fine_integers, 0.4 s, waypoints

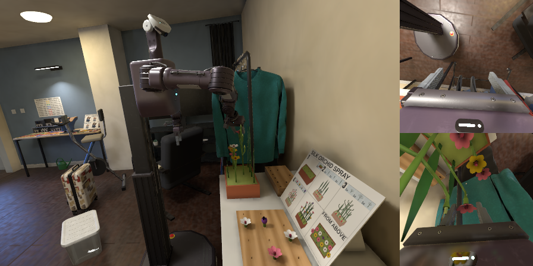R 474 111 311, 30 49 -82, -85 53 0, 47. L 46 365 210, 0 0 -100, 0 100 0, 110. Base. Camera 311 -1070 614, -7 97 -24, 99 4 -10
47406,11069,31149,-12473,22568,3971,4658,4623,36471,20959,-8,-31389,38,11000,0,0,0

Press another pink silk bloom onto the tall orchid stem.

47472,11024,30870,-12480,22577,3952,3659,4634,36471,20949,-5,-31400,26,11000,0,5,-1
